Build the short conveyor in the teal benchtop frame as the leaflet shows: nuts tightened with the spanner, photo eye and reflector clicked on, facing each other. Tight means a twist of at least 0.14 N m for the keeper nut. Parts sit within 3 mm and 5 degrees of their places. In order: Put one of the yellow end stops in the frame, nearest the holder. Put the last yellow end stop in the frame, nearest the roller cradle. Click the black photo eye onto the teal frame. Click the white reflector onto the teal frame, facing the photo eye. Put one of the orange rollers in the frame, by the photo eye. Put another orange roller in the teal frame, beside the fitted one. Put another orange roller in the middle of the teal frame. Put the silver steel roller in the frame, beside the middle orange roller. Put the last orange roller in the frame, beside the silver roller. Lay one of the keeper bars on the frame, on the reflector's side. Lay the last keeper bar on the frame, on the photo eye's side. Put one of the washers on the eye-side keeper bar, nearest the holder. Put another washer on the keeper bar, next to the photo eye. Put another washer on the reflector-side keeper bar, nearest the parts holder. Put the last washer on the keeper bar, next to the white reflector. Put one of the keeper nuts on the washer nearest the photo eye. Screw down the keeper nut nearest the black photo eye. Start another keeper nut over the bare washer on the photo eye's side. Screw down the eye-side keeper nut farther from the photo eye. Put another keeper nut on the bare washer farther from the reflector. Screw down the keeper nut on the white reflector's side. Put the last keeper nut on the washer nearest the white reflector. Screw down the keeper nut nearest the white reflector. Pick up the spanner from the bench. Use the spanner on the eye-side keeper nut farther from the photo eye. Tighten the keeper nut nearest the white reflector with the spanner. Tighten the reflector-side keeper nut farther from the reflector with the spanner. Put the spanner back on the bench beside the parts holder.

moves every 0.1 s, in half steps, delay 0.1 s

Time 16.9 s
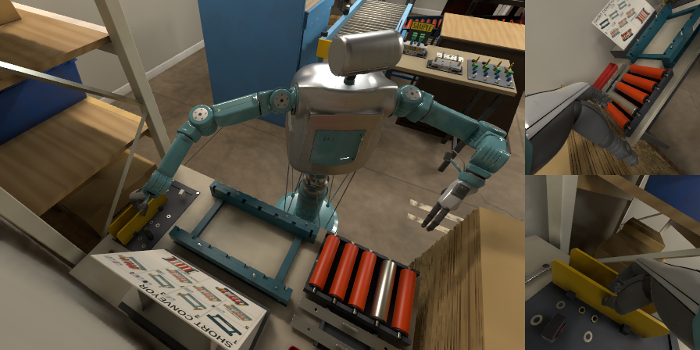C550 R380719386487597477412500547000t516537624i522551626m509552624e445649444 L640674358500600500570500572096t515512623i521394624m504394625e703649425

R508434501500500500500
R522432505
R548436508t506540477i496473484m496486492
R574444512
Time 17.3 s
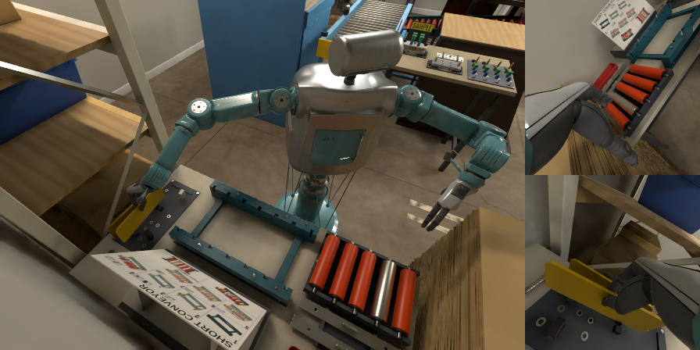C550 R382707386487597477412499547000t515537624i522551626m509553625e443642448 L640674358500600500570500572096t515512623i521394624m504394625e703649425

R595460516
R603472517
R609480517
R609482517
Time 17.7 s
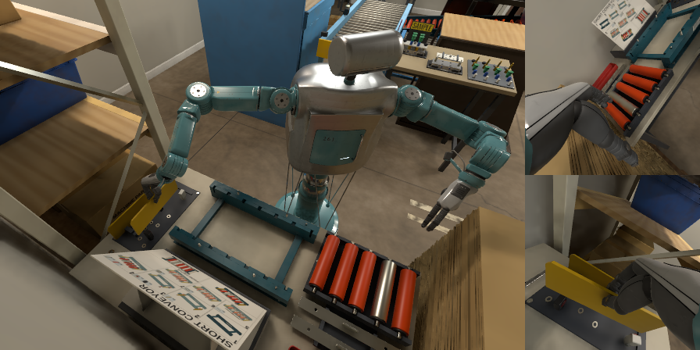C550 R400698389487596477412499547000t515538624i522551626m507553625e442631457 L640674358500600500570500572096t515512623i521394624m504394625e703649425

R608484516
R605484515
R595488513
R581494512
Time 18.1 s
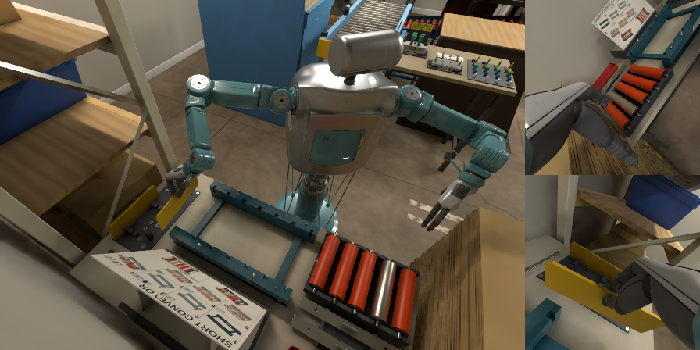C550 R423695392487596477412499547000t515538624i522551626m507553625e443627460 L640674358500600500570500572096t515512623i521394624m504394625e703649425

R555508507t508539477i496473485m498486492
R528518503
R510516502
Rm496485492
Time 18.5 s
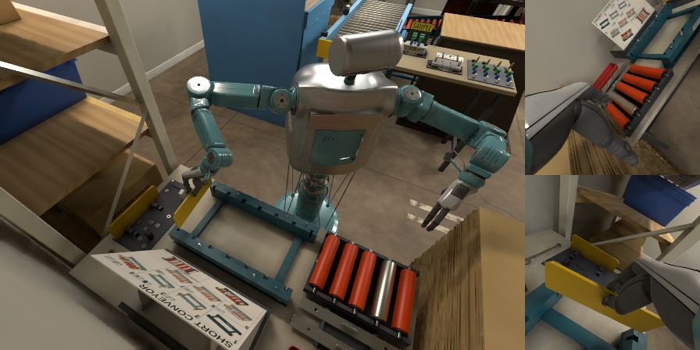C550 R435696394487596477412499547000t516538624i522551626m509553625e443629458 L640674358500600500570500572096t515512623i521394624m504394625e703649425

hold
hold
Rm499486492
Ri496471484m500487493
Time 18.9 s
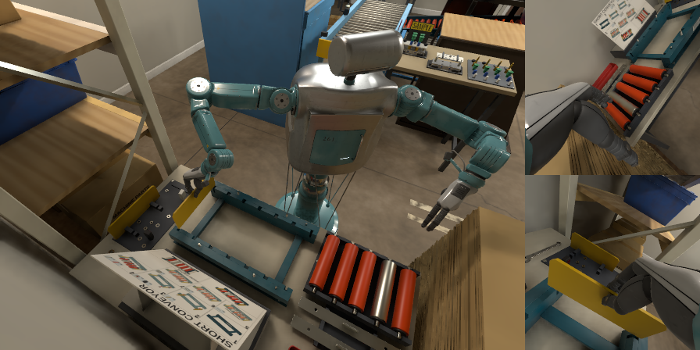C550 R435697394487597477412500547000t516538624i522552626m505553625e443629458 L640674358500600500570500572096t515512623i521394624m504394625e703649425

hold
hold
Rm496484491
hold
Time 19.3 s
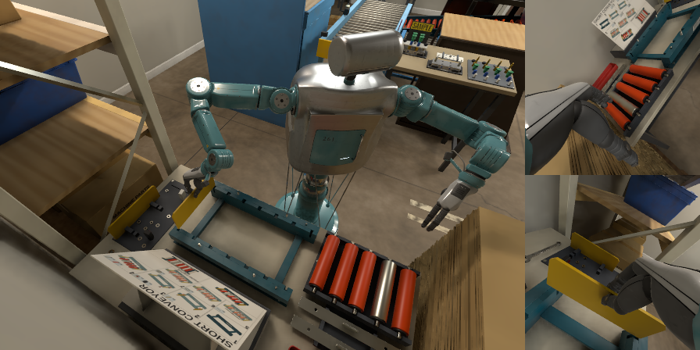C550 R435697394487597477412500547000t517538624i522552626m509553625e443629458 L640674358500600500570500572096t515512623i521394624m504394625e703649425

hold
R502502499505504503500m499488493
R502506499512508508500
R500512497513508507500m501490494
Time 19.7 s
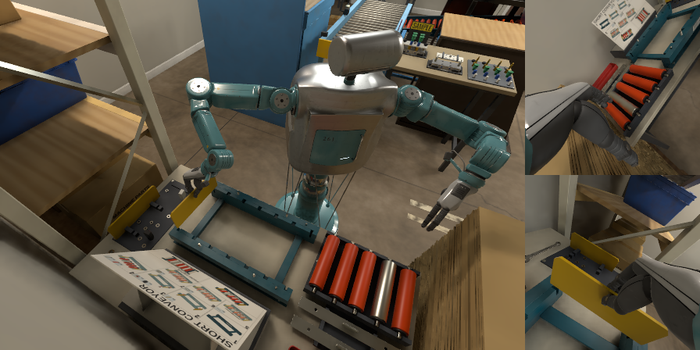C550 R435697394486597479412498548000t517538624i522552626m504552625e442630457 L640674358500600500570500572096t515512623i521394624m504394625e703649425

R499512498509504505500t507538478m503492496
R500508500
Rt505538478i496470483m501490494
hold
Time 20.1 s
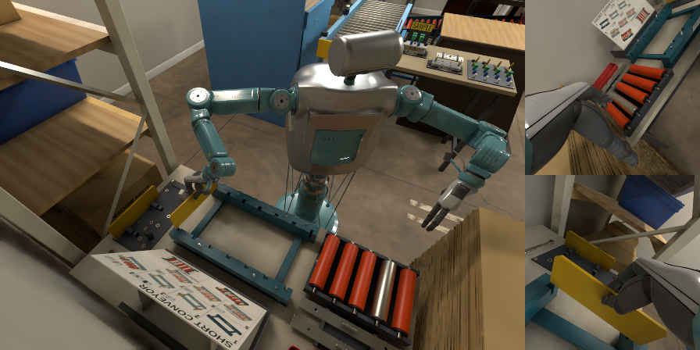C550 R435700394482597486414491551000t518538624i522553626m504553625e442636453 L640674358500600500570500572096t515512623i521394624m504394625e703649425

R501498502
Rm502491495
hold
hold
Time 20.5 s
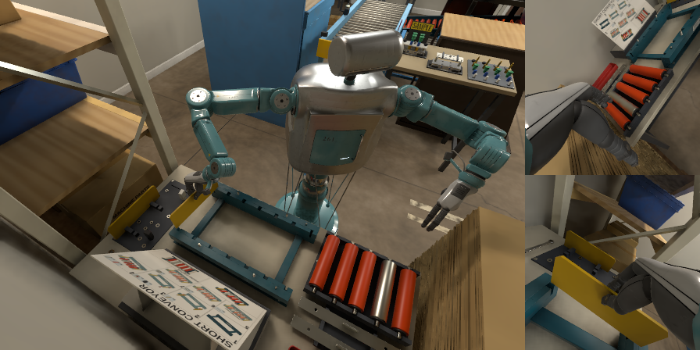C550 R435700394482597486414491551000t517538624i522553626m502552625e442636453 L640674358500600500570500572096t515512623i521394624m504394625e703649425

hold
hold
R500498500501494504500
R500498500501488507500
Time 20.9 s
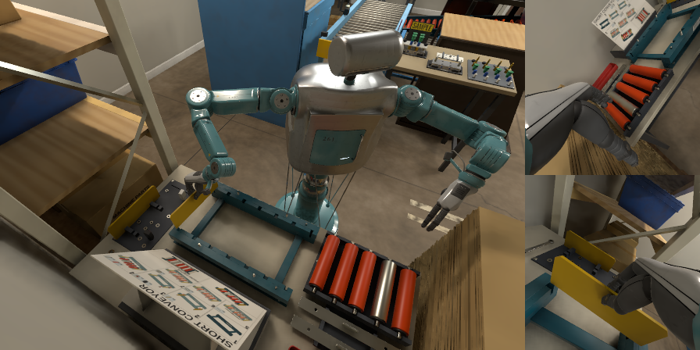C550 R435700394482597486414491550000t517538624i522553626m503552625e442636453 L640674358500600500570500572096t515512623i521394624m504394625e703649425

R500498500501486507500t504538479
R500496500499490506500
R500498500500494503500
hold
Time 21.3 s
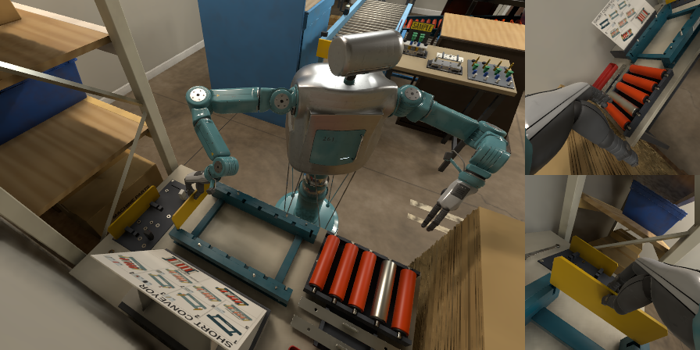C550 R434700394478596484411487543000t517538624i522553626m503552625e442635454 L640674358500600500570500572096t515512623i521394624m504394625e703649425

R501498502
hold
hold
hold
hold
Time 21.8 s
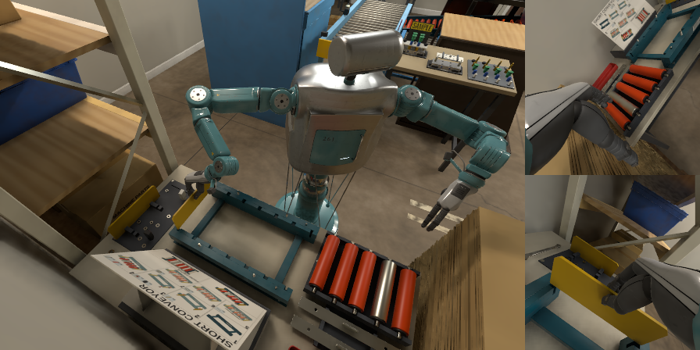C550 R434700394478596485410487542000t517538624i522553626m503552625e442635454 L640674358500600500570500572096t515512623i521394624m504394625e703649425

hold
Rt503538479i496469483m502490495
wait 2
R502500499
R502506499500502500500m502488494
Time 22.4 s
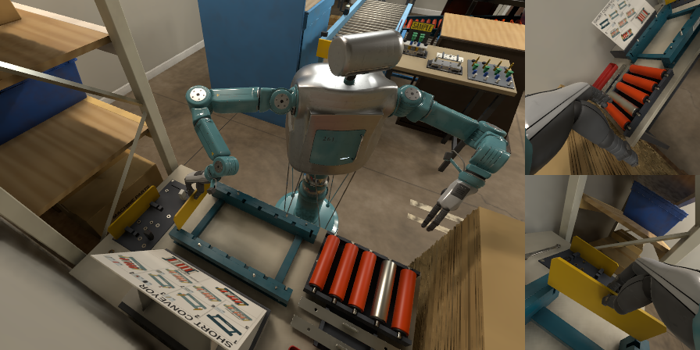C550 R434700394478596484410487542000t516538624i521552626m503553625e442635454 L640674358500600500570500572096t515512623i521394624m504394625e703649425

R500508500
R501510502502502499500
R501510502
R501512502
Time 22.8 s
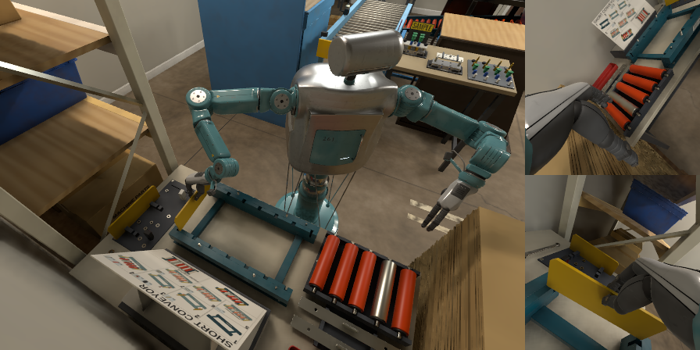C550 R435701394478596485411487544000t516538624i522552626m505553626e442636453 L640674358500600500570500572096t515512623i521394624m504394625e703649425

R500498500
hold
hold
hold
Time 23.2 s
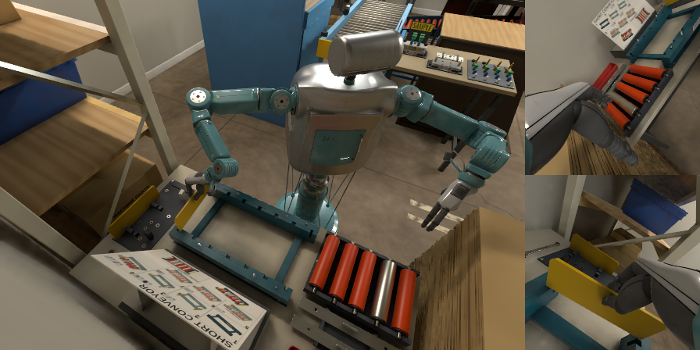C550 R435701394479597485411487543000t516538624i522552626m505553626e442636453 L640675358500600500570500572096t515512623i521394624m504394625e703649425

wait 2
R501490502
R501482502
R500484500
Rt503537479m500487492
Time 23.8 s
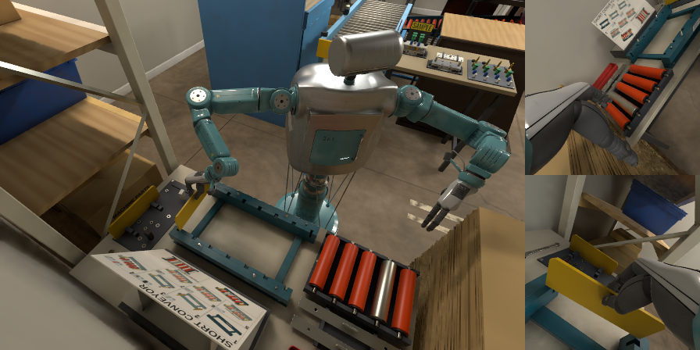C550 R435700394479597486411487543000t516538624i522552626m505553626e442635453 L640674358500600500570500572096t515512623i521394624m504394625e703649425

hold
R500498500
Rm504489494
hold
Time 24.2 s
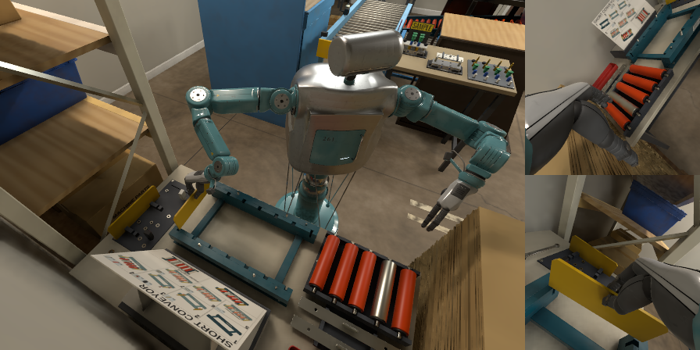C550 R435699394479597485411487543000t515538624i521552626m501553625e442635454 L640674358500600500570500572096t515512623i521394624m504394625e703649425

hold
hold
Rm501487492
hold
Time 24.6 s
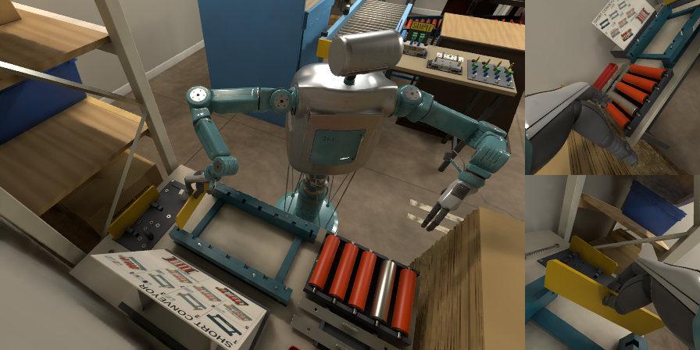C550 R435699394479597485411487543000t515538624i521552626m504554626e442635454 L640674358500600500570500572096t515512623i521394624m504394625e703649425

hold
R500498500500504500500
R500500500500512500500
R500502497500516497500
